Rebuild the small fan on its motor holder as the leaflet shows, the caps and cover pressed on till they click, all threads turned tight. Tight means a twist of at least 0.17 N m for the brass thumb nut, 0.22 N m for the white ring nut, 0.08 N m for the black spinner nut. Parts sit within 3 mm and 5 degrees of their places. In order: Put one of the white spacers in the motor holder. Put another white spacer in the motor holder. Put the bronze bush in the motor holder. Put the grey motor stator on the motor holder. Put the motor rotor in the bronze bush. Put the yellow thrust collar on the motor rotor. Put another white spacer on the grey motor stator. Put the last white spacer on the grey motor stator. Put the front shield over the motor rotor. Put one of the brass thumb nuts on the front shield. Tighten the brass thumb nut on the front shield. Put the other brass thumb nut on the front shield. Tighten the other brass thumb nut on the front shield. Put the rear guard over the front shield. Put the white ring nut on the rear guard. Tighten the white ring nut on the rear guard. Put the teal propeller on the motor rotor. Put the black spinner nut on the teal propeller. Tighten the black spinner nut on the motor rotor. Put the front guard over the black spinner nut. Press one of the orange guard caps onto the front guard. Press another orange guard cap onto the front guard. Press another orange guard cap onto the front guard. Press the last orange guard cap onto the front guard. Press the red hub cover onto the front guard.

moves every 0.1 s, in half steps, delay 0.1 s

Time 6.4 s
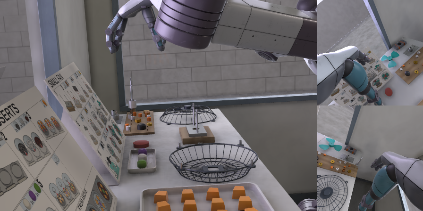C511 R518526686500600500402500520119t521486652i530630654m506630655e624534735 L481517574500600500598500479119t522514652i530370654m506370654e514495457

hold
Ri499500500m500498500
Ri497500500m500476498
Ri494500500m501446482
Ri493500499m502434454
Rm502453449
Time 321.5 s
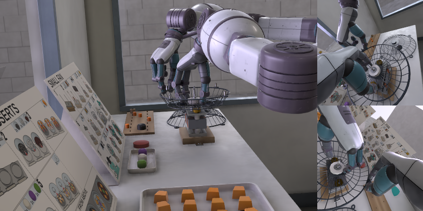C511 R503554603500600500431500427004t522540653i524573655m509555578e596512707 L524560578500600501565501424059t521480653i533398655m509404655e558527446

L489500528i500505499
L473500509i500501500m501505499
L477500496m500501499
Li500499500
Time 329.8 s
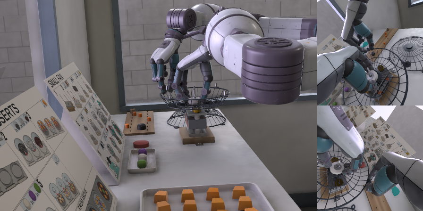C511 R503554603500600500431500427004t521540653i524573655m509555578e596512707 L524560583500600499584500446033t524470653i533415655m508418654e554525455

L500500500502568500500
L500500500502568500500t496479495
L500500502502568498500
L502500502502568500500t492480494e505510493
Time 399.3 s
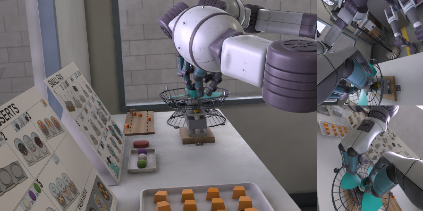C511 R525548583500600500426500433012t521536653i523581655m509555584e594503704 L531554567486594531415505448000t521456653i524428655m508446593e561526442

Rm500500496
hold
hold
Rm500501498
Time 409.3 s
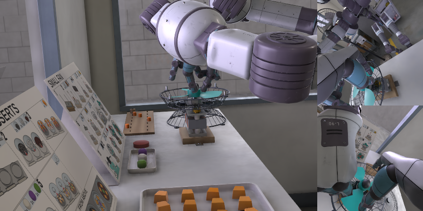C511 R525543583500600500404500526085t521486652i521629653m508554593e580489689 L527549562496594534403505476000t521456653i524429655m508446593e556522449

R504488560500478500500t500514501i500491502 L485464486501466492500e517482469
R509498590500466500500i500490501 L482476481502450487500e528496451
R509512612500460500500t500506500i500490500 L477496474502440486500e538504437
R508518618498458498500i500490499 L475504470504436485500e543508432
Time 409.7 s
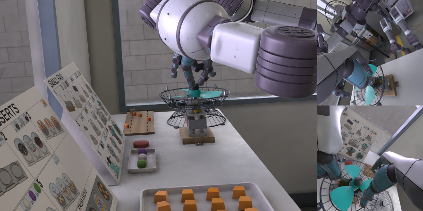C511 R526541596500600501400500509063t521502656i521617655m508554593e596495705 L523544559493594533413511451000t521456653i524428655m508446593e561520441

R508516618498456498500t500501498i500490500 L473506470506436485500e547506431
R508516618498456498500t500505500i500490497 L475508470506436485500e551504430
R508518616498456500500t500508500i501490491 L476508470506436485500e552502434
R507524612498458500500t500509498i502490486 L476506470508436486500e554500436
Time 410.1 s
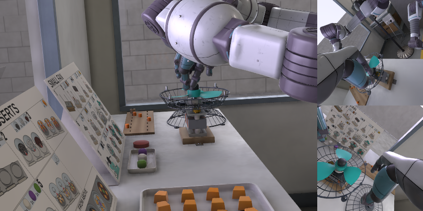C511 R527544616500600501402500482055t522504653i521605654m508554593e616502718 L519545554490595531439518423000t521456653i524428655m508446593e568520431

R505538599500464500500t501510492i503491484 L475508470508434486500e556496438
R505558578500472498500t501510487i502491490 L474508468508434486500e558490439
R503572552500482498500t502510483i501496495 L474508468508436488500e557486443
R503580530500490500500t501508487i500497499 L475508470510436488500e551482453
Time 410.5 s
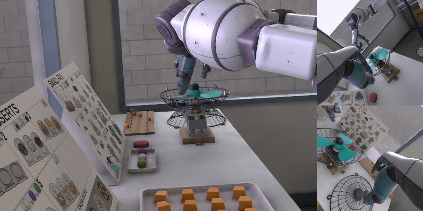C511 R528553637500600500410500456033t523519643i525590636m508554593e636511726 L513547547485595528487526404000t521456653i524428655m508446593e581518417

R502580514500496500500t501504493i500498500 L477508472510436488500
R501580504500498500500t500503498 L476506470510436490500
R500574500i500499500 L476506470511436492500
R500568500t500502500e500510500 L477506472511436492500
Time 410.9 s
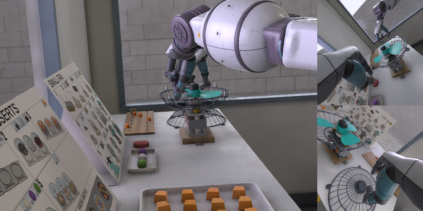C511 R528569640500600500411500454025t524526634i525588635m508554593e638515727 L508548541481595527531531410000t521456653i524428655m508446593e589514410

R500548500t500503500e500504500 L479506475511444492500
R500524500t500502499i500498499m500500499 L483504483509456494500
Ri500499500m501500500 L490504488506470497500
Rt500501500 L495502495
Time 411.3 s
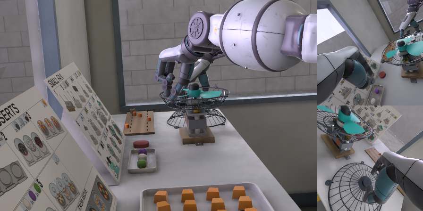C511 R528577640500600500411500454022t524528633i525587635m508554592e638516727 L504549537477594526561534429000t521456653i524428655m508446593e593512407

Ri500501500m500500501
hold
hold
hold
hold
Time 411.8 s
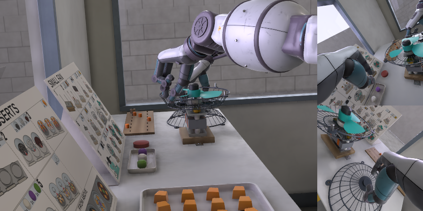C511 R528577640500600500411500454021t524529633i525588635m508554593e638516727 L503549536476594525564534431000t521456653i524428655m508446593e593512407

hold
R502498502
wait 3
R500516498
R499530496
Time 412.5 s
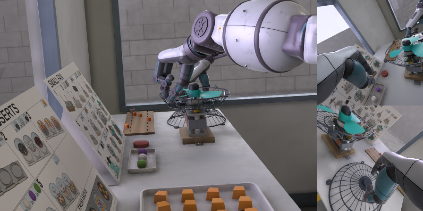C511 R528577640500600500411500454021t524529633i525588635m508554593e638516727 L503549536476594525564534431000t521456653i524428655m508446593e593512407

R502538498
R500532500
R500520500
hold
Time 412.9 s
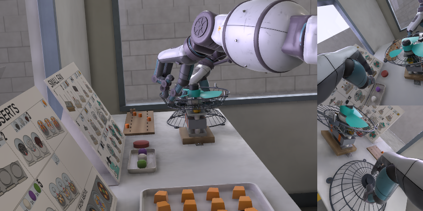C511 R528583640500600500411500454021t524529633i525588635m508554593e638517727 L503549536476594525564534431000t521456653i524428655m508446593e593512407

hold
Rt500502500i500499501
Rt500505500i500496501
hold
Ri500495500
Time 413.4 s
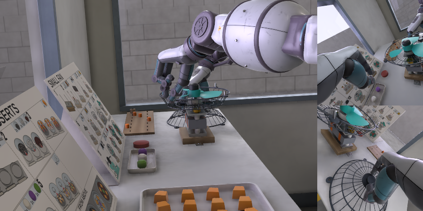C511 R528584640500600500411500454019t524531634i525586635m508554593e638518727 L503549536476594525564534431000t521456653i524428655m508446593e593512407

Ri501495500
Rt500499500i501495500
Rt500496500i500495500
Ri500495500
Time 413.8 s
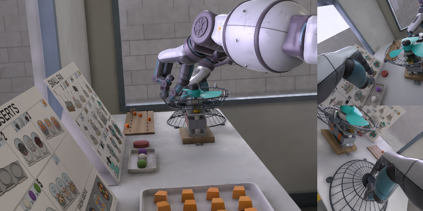C511 R528584640500600500411500454013t524533634i526579635m508554593e638518727 L503549536476594525564534431000t521456653i524428655m508446593e593512407

Ri500498500
Rt501506498i501497498m500500498
Rt501511497i501494497m500499496
Rt501514495i502490495
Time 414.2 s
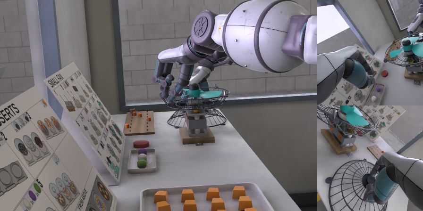C511 R528584640500600500411500454011t524533633i527576634m508554592e638518727 L503549536476594525564534431000t521456653i524428655m508446593e593512407

R500496500t501511496m500500496
R500484500t501512496i502488495m500500496
R500468500m500500496
R500452500m500500496
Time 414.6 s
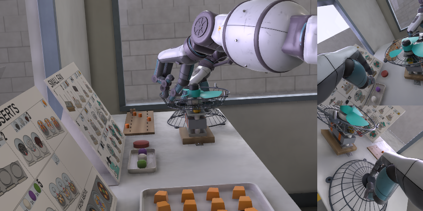C511 R528583640500600500411500454009t524535633i527576635m508554587e638518727 L503549536476594525564534431000t521456653i524428655m508446593e593512407

R500446498m501500496
R500460498
R500484500m500500497
hold
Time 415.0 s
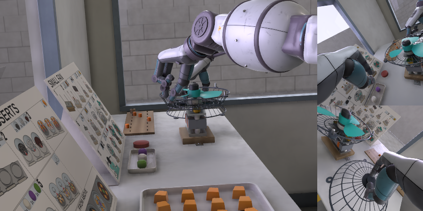C511 R528574640500600500411500454009t524535633i526576636m509553582e638516727 L503549536476594525564534431000t521456653i524428655m508446593e593512407

Rm500501498
hold
R501486508m500502498
R502462524
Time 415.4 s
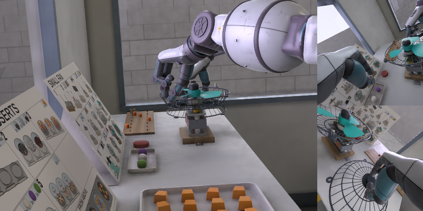C511 R529574640500600500411500454010t524535633i526576636m509554580e638516727 L503549536476594525564534431000t521456653i524428655m508446593e593512407

R502436534
R503418530e517480505
R503410516e506476501
R499406506
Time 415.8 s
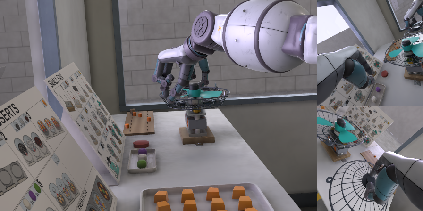C511 R529561646500600500411500454010t524535633i526576636m509556579e642514728 L503549536476594525564534431000t521456653i524428655m508446593e593512407

R498404500 L500500498
R497404496
R499408480
R496418454
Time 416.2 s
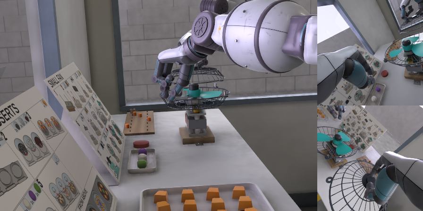C511 R529540645500600500411500454010t524535633i526576636m509556579e639509727 L503549536476594525564534431000t521456653i524428655m508446593e593512407

R493440426e442466482
R489466402e429464476
R487486391e424466472
R488496384e417470466
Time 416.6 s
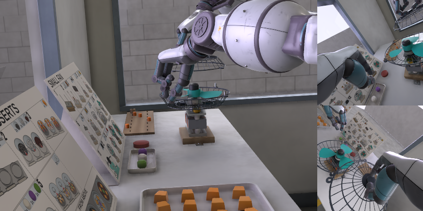C511 R527532627500600500411500454010t524535633i526576636m509556579e626502722 L503549536476594525564534431000t521456653i524428655m508446593e593512407

R488498386498500500500e416472460
R488496386e418472457
R490496386e417470451
R490498386e416470446
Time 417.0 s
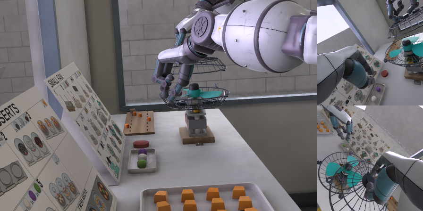C511 R525531605501600500411500454010t524535633i526576636m509556579e609496713 L503549536476594525564534431000t521456653i524428655m508446593e593512407

R490506392e419478445
R491522402498500502500e430486449
R494538428
R497550460
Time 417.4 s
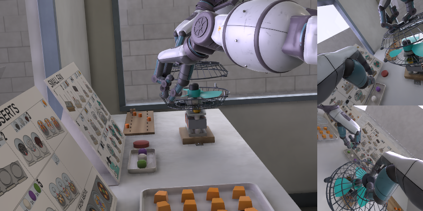C511 R524535585500600500411500454010t524535633i526576636m509556579e595493703 L503550536476594525564534431000t521456653i524428655m508446593e593512407

R500544488
R502524498
hold
R500498500
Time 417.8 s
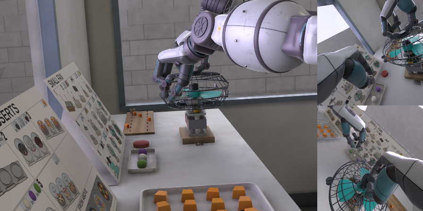C511 R524541583500600499411499454010t524535633i526576636m509556579e593496702 L503549536476594525564534431000t521456653i524428655m508446593e593512407

hold
hold
R500502500
R500506500
R500508500
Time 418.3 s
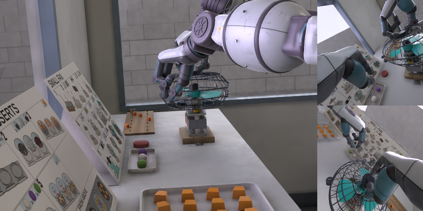C511 R524541583500600499411499454010t524535633i526576636m509556579e593496703 L503549536476594525564534431000t521456653i524428655m508446593e593512407

R500508502
R500506502
R500506500
R500508500
